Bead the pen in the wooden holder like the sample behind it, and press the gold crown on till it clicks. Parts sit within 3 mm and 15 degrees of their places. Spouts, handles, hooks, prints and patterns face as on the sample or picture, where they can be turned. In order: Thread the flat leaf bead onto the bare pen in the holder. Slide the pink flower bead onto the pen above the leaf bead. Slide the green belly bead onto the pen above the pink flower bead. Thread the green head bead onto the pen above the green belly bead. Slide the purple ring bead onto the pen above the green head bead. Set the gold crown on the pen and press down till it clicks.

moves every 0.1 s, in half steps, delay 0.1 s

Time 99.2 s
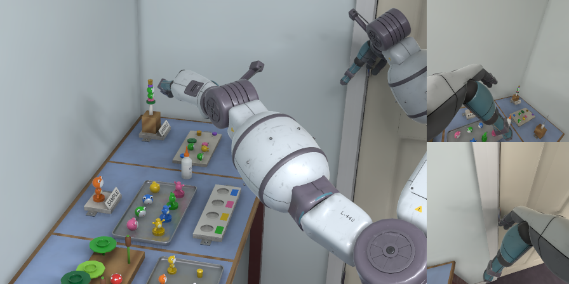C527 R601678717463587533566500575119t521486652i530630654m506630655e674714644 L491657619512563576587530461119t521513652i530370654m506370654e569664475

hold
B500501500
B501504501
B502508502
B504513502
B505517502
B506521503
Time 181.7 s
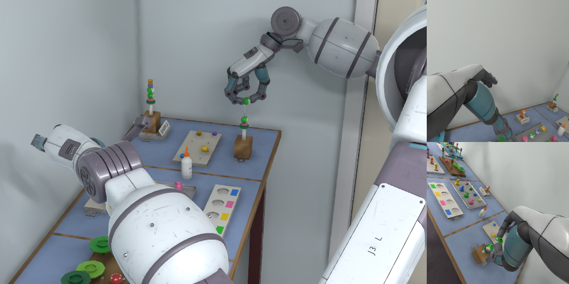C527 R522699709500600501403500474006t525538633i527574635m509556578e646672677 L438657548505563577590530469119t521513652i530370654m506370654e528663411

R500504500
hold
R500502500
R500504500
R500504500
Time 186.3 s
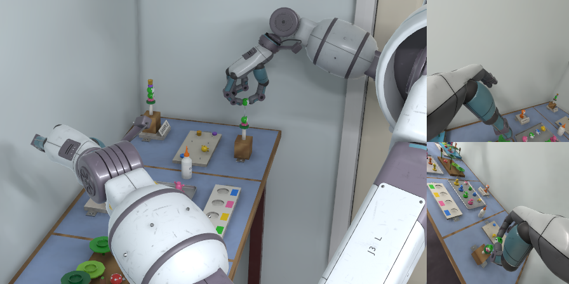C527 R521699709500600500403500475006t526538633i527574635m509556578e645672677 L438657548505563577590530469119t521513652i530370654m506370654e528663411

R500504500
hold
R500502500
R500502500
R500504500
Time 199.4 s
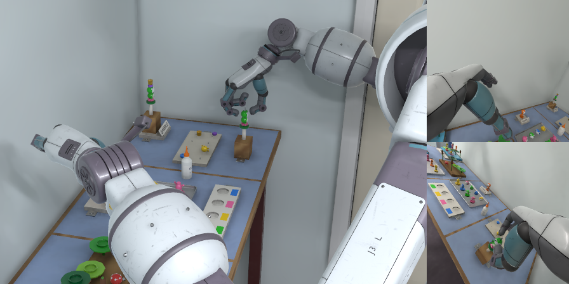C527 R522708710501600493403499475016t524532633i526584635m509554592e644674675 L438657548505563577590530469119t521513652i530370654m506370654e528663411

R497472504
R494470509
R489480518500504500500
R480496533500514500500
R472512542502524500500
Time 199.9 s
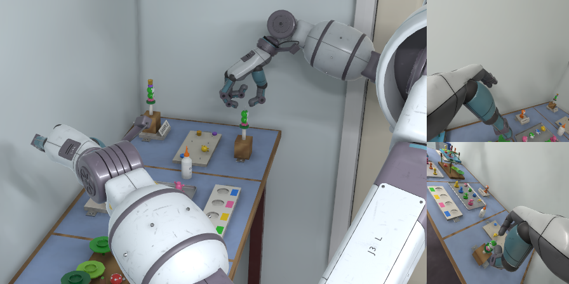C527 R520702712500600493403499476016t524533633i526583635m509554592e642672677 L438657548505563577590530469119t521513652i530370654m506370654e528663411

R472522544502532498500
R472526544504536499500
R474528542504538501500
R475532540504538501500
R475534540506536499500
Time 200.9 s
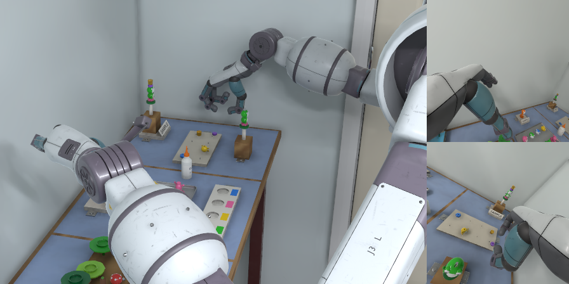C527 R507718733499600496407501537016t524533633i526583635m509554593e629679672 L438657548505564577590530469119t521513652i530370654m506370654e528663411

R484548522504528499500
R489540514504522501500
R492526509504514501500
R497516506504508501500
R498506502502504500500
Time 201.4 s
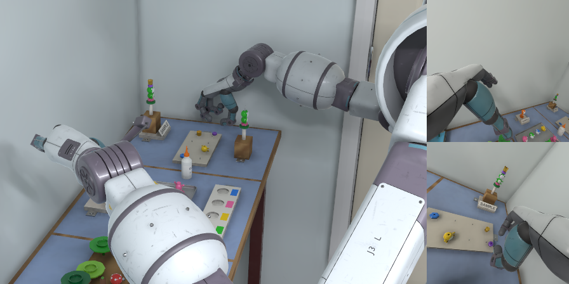C527 R503729739500600499418500557016t524533633i526583635m509554593e622683667 L438657548505563577590530469119t521513652i530370654m506370654e528663411

hold
hold
hold
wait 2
R502500500
hold
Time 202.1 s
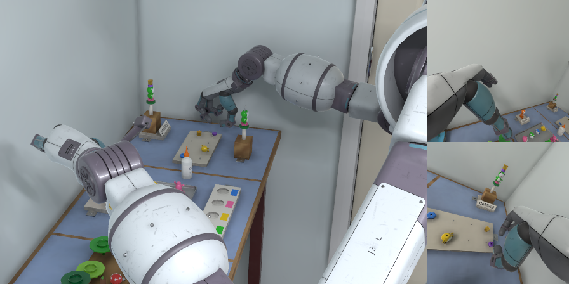C527 R503730739500600500419500558016t524533633i526583635m509554593e622684667 L438657548505563577590530469119t521513652i530370654m506370654e528663411

R502502500
hold
hold
hold
R499502496t500502500i500497500
R495508493t501500500i500499500
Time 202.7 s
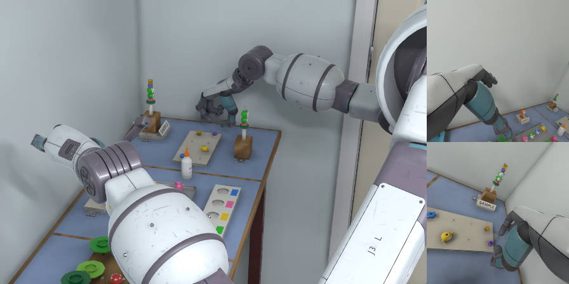C527 R503730739500600500419500558016t524533633i526583635m509554593e622684667 L438657548505563577590530469119t521513652i530370654m506370654e528663411

R494516491t501503499i501497499m500500499
R494522491t500502500i500499500m500500501
R497526493500500498500t500501500m499500500
R498524498t500504499i500496499m500500498
R500516500t500501500i500499500m500501500
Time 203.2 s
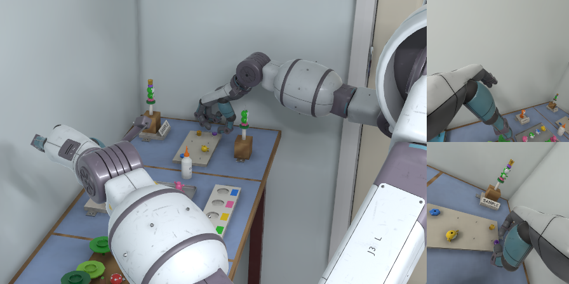C527 R502736737501600500419500558012t524535633i526581635m508554593e621685665 L438657548505563577590530469119t521513652i530370654m506370654e528663411

R500510500t500502499i500498499m500500499
R500506500t500499501i500502501m500500502
hold
Rm500500501
hold
Rt500502500i500498500
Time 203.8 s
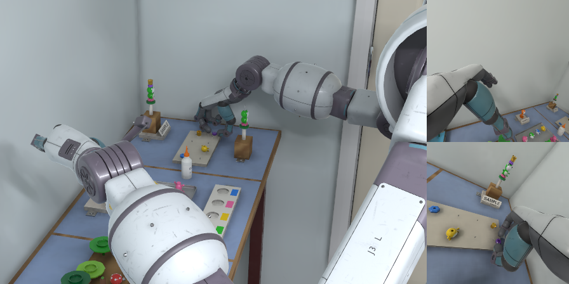C527 R502738737500600500419500558011t524536633i526580635m508554593e621685664 L438657548505563577590530469119t521513652i530370654m506370654e528663411

Rt500505500i500495500
hold
Ri501495500
Rt500502500i501495500
Rt500502500i501495500
Rt499503500i500495500
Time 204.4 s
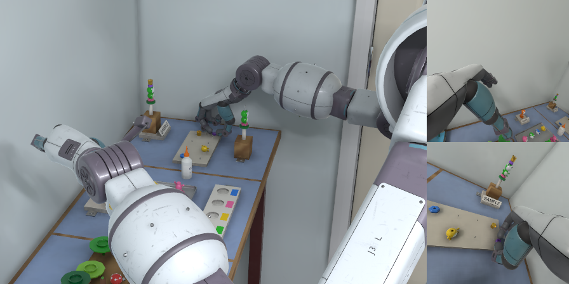C527 R502738737500600500419500558003t524541633i527574635m508554593e621685664 L438657548505563577590530469119t521513652i530370654m506370654e528663411

Rt499500500i500498500
Rt500502498i500497498m500500499
Rt501503498m500500497
Rt501506498i501495498m500500496
Rt501506498m500500496
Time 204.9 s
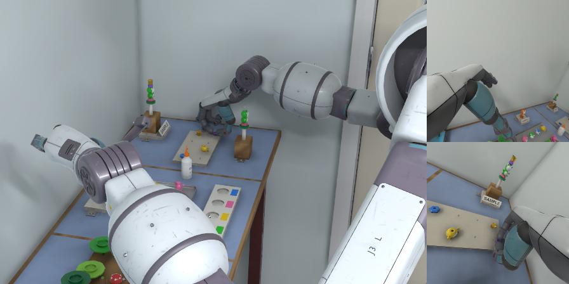C527 R502738737500600500419500558001t524541633i527571635m509554592e621685664 L438657548505563577590530469119t521513652i530370654m506370654e528663411

Rt501507498i501494498m500500496
Rt501507497i501493497m500500497
Rm500500497
R500500500t501508496i501492496
R500490500t501509496m500500498
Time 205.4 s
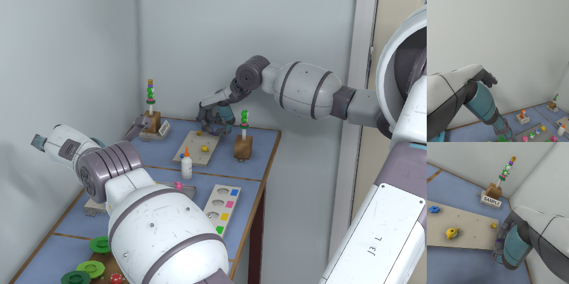C527 R502737737500600500419500558001t524542634i527571636m509554586e621685664 L438657548505563577590530469119t521513652i530370654m506370654e528663411

R500476500t501507497m500500496
R500450500500498500500i501493496
R503430496m500500496
R508414491500496500500t501508496i501492496m500501497
R515410484500494500500
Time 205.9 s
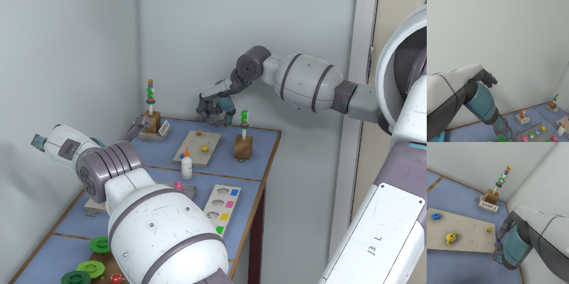C527 R502728737500600500418500558001t524542634i527571636m509555581e622684667 L438657548505563577590530469119t521513652i530370654m506370654e528663411

R523410474498492500500t502510496i502491495
R531414465498492500500t502511495i502490494
R539426452498492500500t502512494i503488493
R545436443498492500500t502514494i503487493
R550452438498494500500t502514493
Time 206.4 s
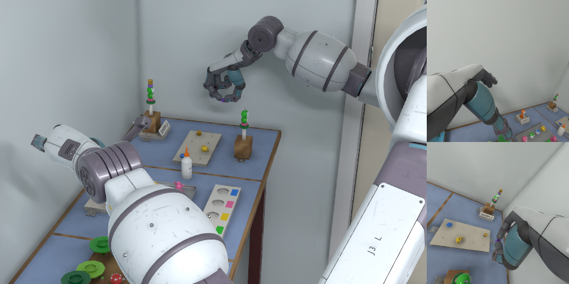C527 R509705729500600501415499552001t524542634i527571636m509556579e632680671 L438657548505563577590530469119t521513652i530370654m506370654e528663411

R551466438498494500500t502515493i501486492e555506489
R547482443
R537492452498496498500
R524498468
R515500482
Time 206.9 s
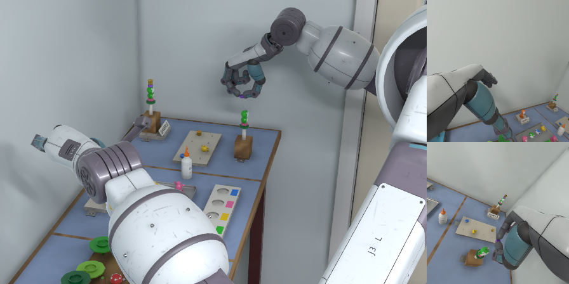C527 R521696714499600501412499548001t524542634i527571636m509556579e646681668 L438657548505563577590530469119t521513652i530370654m506370654e528663411

R507500493498498500500t502514493i503487493m500500499
Rt502510495i502491495
Rt501508496i501493496
hold
hold
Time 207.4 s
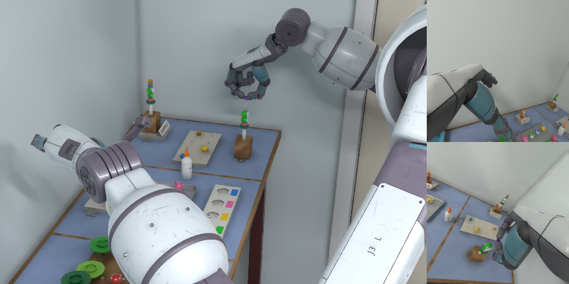C527 R523696712500600500412500547001t524542634i527571636m509556578e648681668 L438657548505563577590530469119t521513652i530370654m506370654e528663411

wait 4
R498500500
hold
hold
hold
R500502498
R499504496
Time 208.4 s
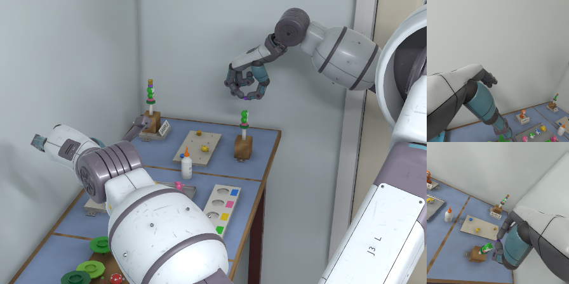C527 R523696711500600500412500547001t524542634i527571636m509556578e648681668 L438657548505563577590530469119t521513652i530370654m506370654e528663411

R499508496
R499508496
R499508496
R499508496
R499508496
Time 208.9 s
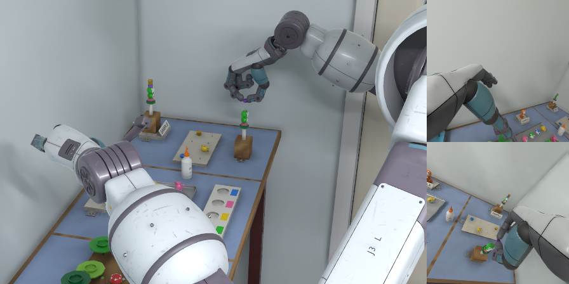C527 R522698710500600500412500547001t524542634i527571636m509556578e648682667 L438657548505563577590530469119t521513652i530370654m506370654e528663411

R500508498
R500506500
R500504500
R500504500
R500504500
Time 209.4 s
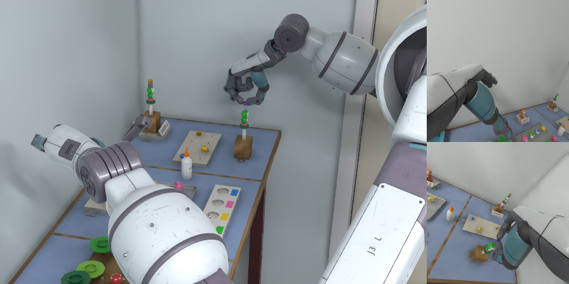C527 R522700710500600500412500547001t524542634i527571636m509556578e648682666 L438657548505563577590530469119t521513652i530370654m506370654e528663411

R500504500
hold
R500502500
R500502500
R500504500
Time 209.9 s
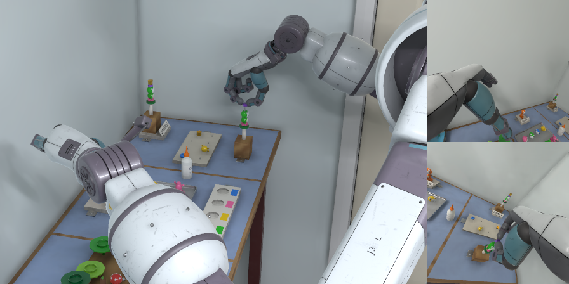C527 R522701710500600500412500547001t524542634i527571636m509556578e648683666 L438657548505563577590530469119t521513652i530370654m506370654e528663411

R500504500
R500506500
R500508500
R500512500
R500512500
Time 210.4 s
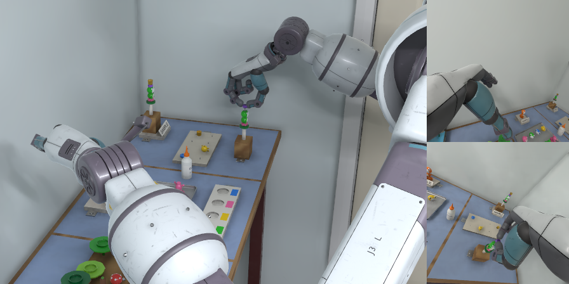C527 R522702710500600500412500547001t524542634i527571636m509556578e648683666 L438657548505563577590530469119t521513652i530370654m506370654e528663411

R500510500
R500506500
R500506500
R500506500
R500506500
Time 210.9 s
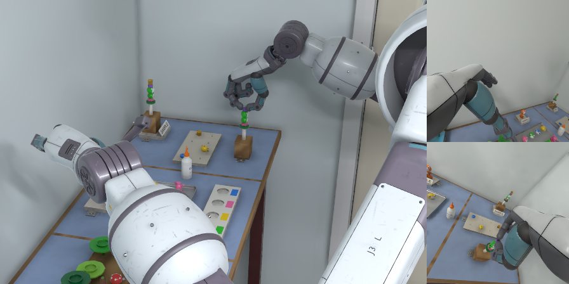C527 R522704710500600500412500547001t524542634i527571636m509556578e649684665 L438657548505563577590530469119t521513652i530370654m506370654e528663411

R500498500t502509496i502490495
hold
R500498500
hold
hold
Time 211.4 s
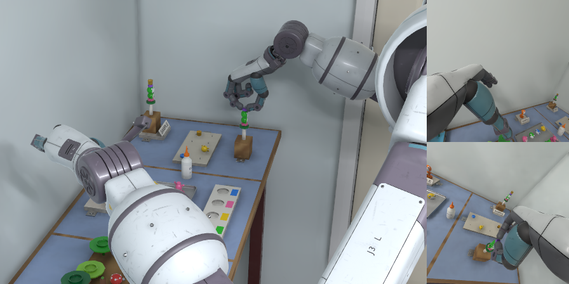C527 R522704710500600500412500547001t525542634i527571636m509556578e649684665 L438657548505563577590530469119t521513652i530370654m506370654e528663411

hold
R500498500t500505497i501495497
Rt500501500i500499500
R500498500t500499500i500501500
Rt500499500
Rt500498500i500502500
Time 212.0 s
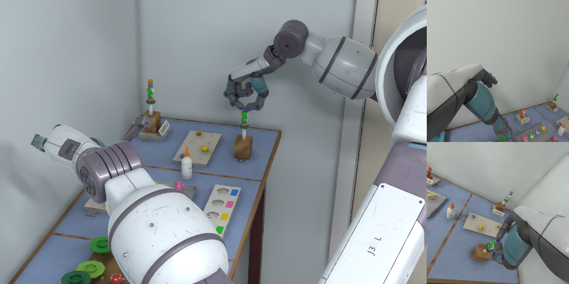C527 R522704710500600500412500547001t525542634i527571636m509556578e649684665 L438657548505563577590530469119t521513652i530370654m506370654e528663411

Rt500496500i499505500m500499505
Rt500494499i499508499m500499507
Ri499508499m500501509
Rm500500508
Rt499500500m500500507
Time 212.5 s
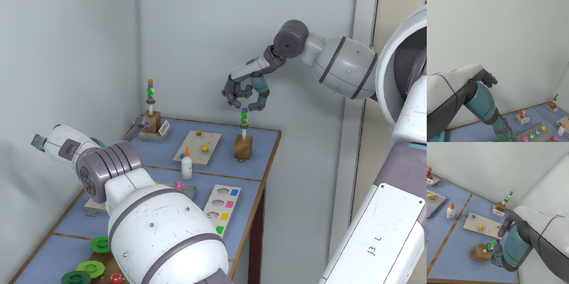C527 R522704710500600500412500547012t525536633i526580635m509555586e649684665 L438657548505563577590530469119t521513652i530370654m506370654e528663411

Rm500499505
hold
hold
hold
R500494500
R500484500
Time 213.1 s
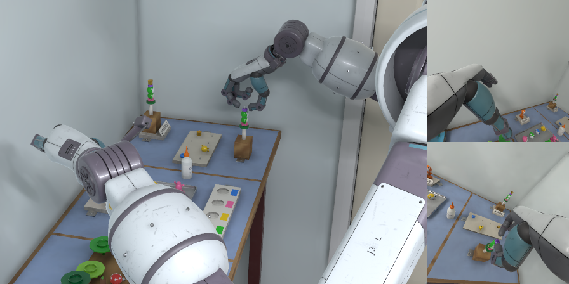C527 R522704710500600500412500547012t524536633i526581635m509554593e649684665 L438657548505563577590530469119t521513652i530370654m506370654e528663411

R495472505500502500500
R483468515500506500500
R471476525500512500500
R462494534500522500500
R457510539500530500500
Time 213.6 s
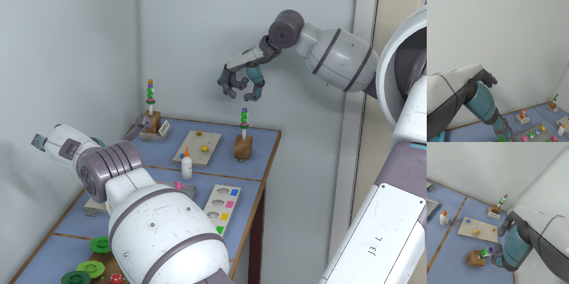C527 R518698714500600500415500553012t524536633i526581635m509554593e644682668 L438657548505563577590530469119t521513652i530370654m506370654e528663411

R454518541500534500500
R455526539502536500500
R457532539502536500500
R459540535502536500500
R459542535502536500500
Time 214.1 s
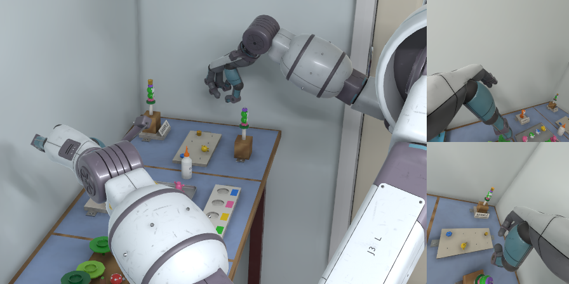C527 R506704724500600499436501577012t524536633i526581635m509554593e626685665 L438657548505564577590530469119t521513652i530370654m506370654e528663411

R462548532502538500500
R464554532502538500500
R466560531504536499500
R469562527504534499500
R474562522502532500500
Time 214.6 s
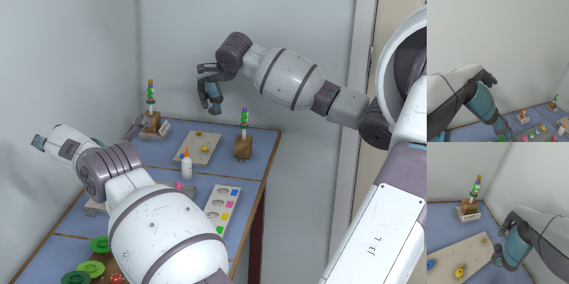C527 R497718733500600499465501594012t524536633i526581635m509554593e609688659 L438657548505564577590530469119t521513652i530370654m506370654e528663411

R481558517502526500500
R488546512502520500500
R495532507502514500500
R497518504502508500500
R498508502
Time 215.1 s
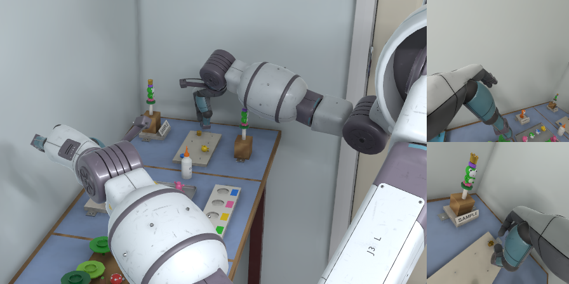C527 R493730736500600499484501599012t524536633i526581635m509554593e598688654 L438657548505563577590530469119t521513652i530370654m506370654e528663411

R500504500
hold
hold
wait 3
R500498500
hold
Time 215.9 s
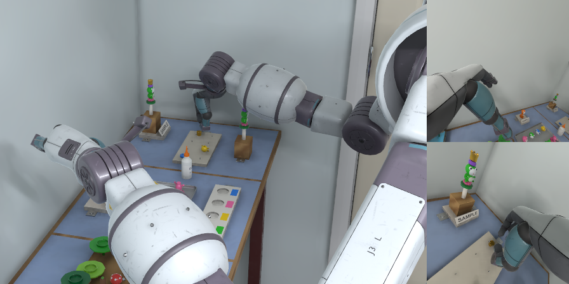C527 R493731736500600500484500599012t524536633i526581635m509554593e598688654 L438657548505563577590530469119t521513652i530370654m506370654e528663411

hold
hold
R498504500
R494510499
R490518498
R490524498
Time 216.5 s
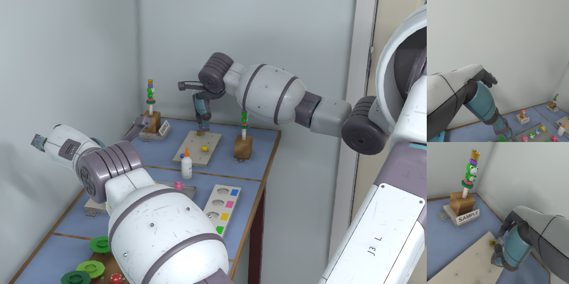C527 R492732736500600500484500599012t524536633i526581635m509554593e597688654 L438657548505563577590530469119t521513652i530370654m506370654e528663411

R494526499
R498526500
R500518500
R502512500
hold
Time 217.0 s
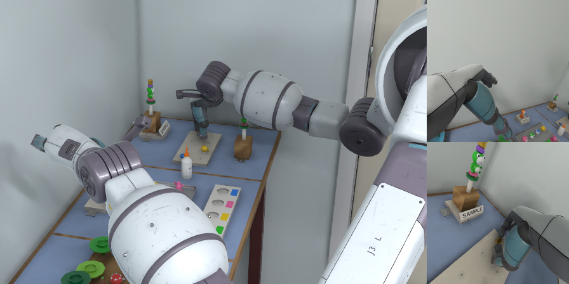C527 R491738736500600500484500599012t524536633i526581635m509554593e596689652 L438657548505563577590530469119t521513652i530370654m506370654e528663411

hold
hold
Rt500501500i500498500
Rt500504500i500495500
hold
Ri500495500
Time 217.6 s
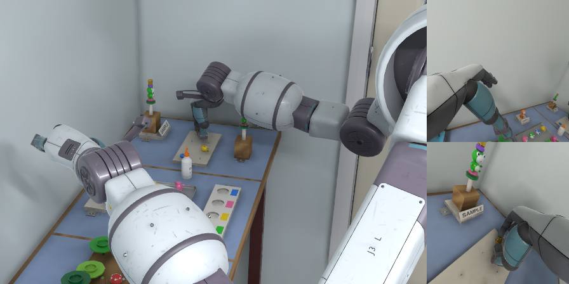C527 R491738736500600500484500599008t524538633i526578635m509554593e596689652 L438657548505563577590530469119t521513652i530370654m506370654e528663411

Rt500502500i500495500
Rt500502500i500495500
Rt500503500i500495500
Rt500500499i500498499
Rt501504497i501496497m500500497
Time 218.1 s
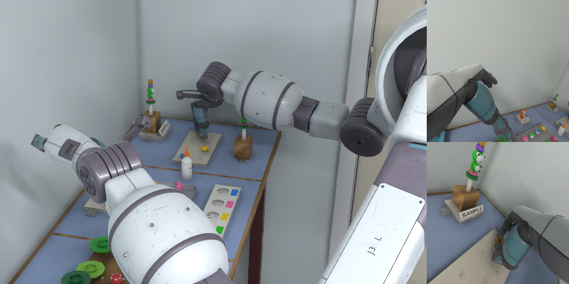C527 R491738736500600500484500599003t524540634i527573636m509554593e596689652 L438657548505563577590530469119t521513652i530370654m506370654e528663411

Rt501508496i501493495m500499496
Ri501493496
Rt501509497i501492497m500500496
Rm500500496
Rm500500496
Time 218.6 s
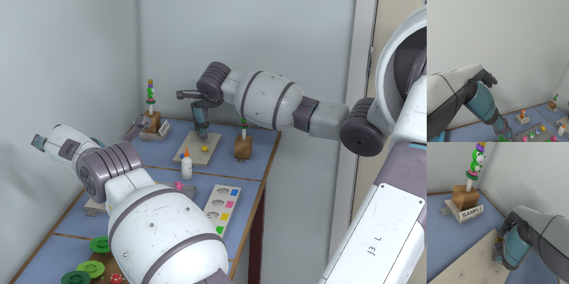C527 R491738736500600500484500599001t524542632i527572635m509554587e596689652 L438657548505563577590530469119t521513652i530370654m506370654e528663411

Ri502491496m500500496
R500498500
R500488500t502509496m500500496
R500472500502498500500
R502446498502492500500e515492517
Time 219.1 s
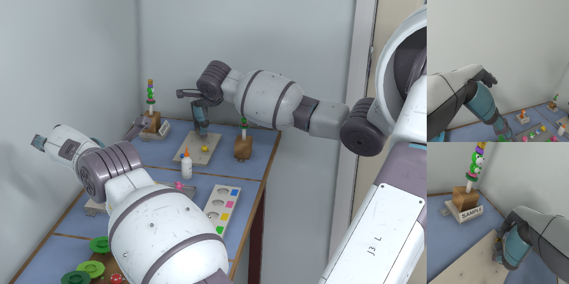C527 R491736736500600500484500599001t524542633i528571635m509554581e596689652 L438657548505563577590530469119t521513652i530370654m506370654e528663411

R505430495500484500500i501492496m500501498e526490525
R509424494498472500500
R514434490498466498500
R519436487500462500500
R524440482498462500500
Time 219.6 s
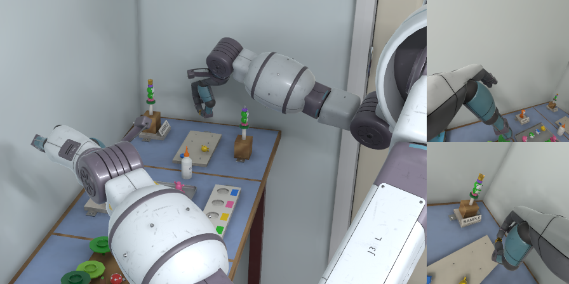C527 R493718734500600501463499593001t524542633i527571635m509555579e603687658 L438657548505563577590530469119t521513652i530370654m506370654e528663411

R530444477498462500500
R533446473498462500500
R540454470498462500500
R544458467498462500500
R549466464498462500500
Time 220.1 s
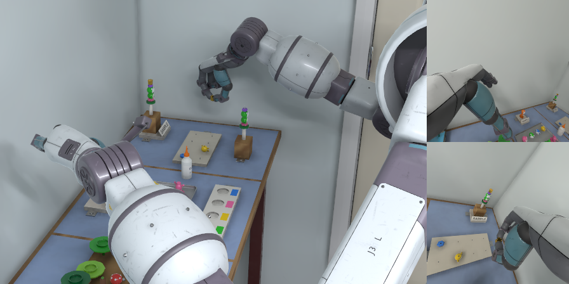C527 R502704727500600502433499575001t524542633i527571635m509555579e619684665 L438657548505563577590530469119t521513652i530370654m506370654e528663411

R554470461498462500500
R559476455496462499500
R561482454496462499500
R556488459498468500500
R547494466498474500500
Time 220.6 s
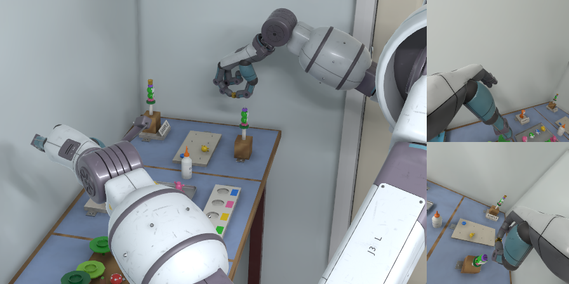C527 R516697716500600502412499548001t524542633i527571635m509555579e639681669 L438657548505563577590530469119t521513652i530370654m506370654e528663411

R533498475498482500500
R519500485498490500500
R509502494
R502502498498498500500
hold
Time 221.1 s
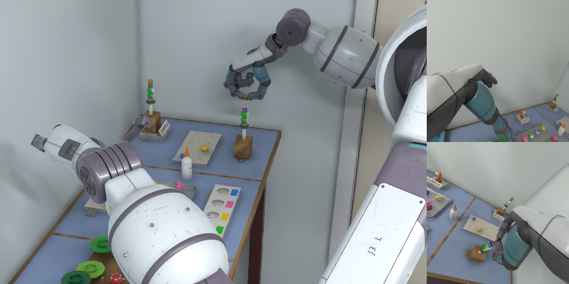C527 R523697712500600501407499538001t524542633i527571635m509555579e649679669 L438657548505563577590530469119t521513652i530370654m506370654e528663411

hold
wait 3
R500502498
R500506498
R501508496
R499508496
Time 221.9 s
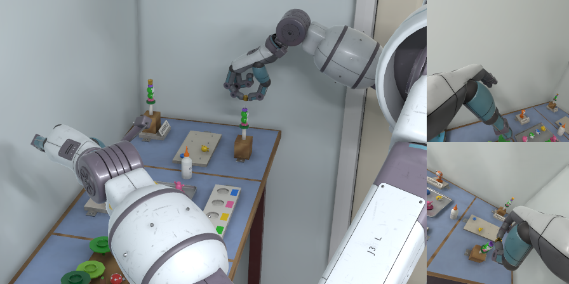C527 R523697711500600501407500537001t524542633i527571635m509555579e649679669 L438657548505563577590530469119t521513652i530370654m506370654e528663411

R499508496498502500500
R499508496
R500508498
R500508498
R500506500
